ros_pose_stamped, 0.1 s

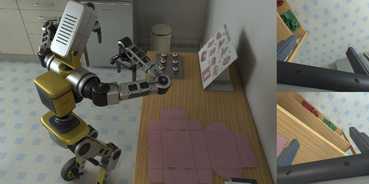R 320 -116 197, 0 0 -100, 0 100 0, 110. L 438 301 218, 0 0 -100, 0 100 0, 110. Base. Camera -483 -951 1140, 54 50 -68, 67 -74 -1
right_pose: {position: {x: 0.3204, y: -0.1165, z: 0.1971}, orientation: {x: 0.000, y: 1.000, z: 0.000, w: 0.000}}
right_gripper: {position: 0.1100}
left_pose: {position: {x: 0.4375, y: 0.3012, z: 0.2182}, orientation: {x: 0.000, y: -1.000, z: 0.000, w: 0.001}}
left_gripper: {position: 0.1100}
base: {forward: 0.0000, left: 0.0000, turn_left: 0.000}

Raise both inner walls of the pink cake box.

left_pose: {position: {x: 0.4374, y: 0.3010, z: 0.2184}, orientation: {x: 0.000, y: -1.000, z: 0.000, w: 0.000}}
base: {forward: -0.0009, left: 0.0000, turn_left: -0.126}
